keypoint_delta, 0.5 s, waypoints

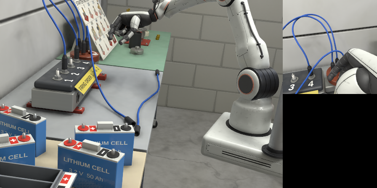R -83 365 1754, -45 73 -51, -84 -15 52, 22, tips 22 36 176, 21 97 178, 9 61 105, -14 57 93, -31 56 85. Base. Camera 592, 3 34 94, 100 -9 0

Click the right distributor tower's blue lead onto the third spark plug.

R487508289586535539583539497t500500500i500500500m500500500r500500500l500500500 B500500500
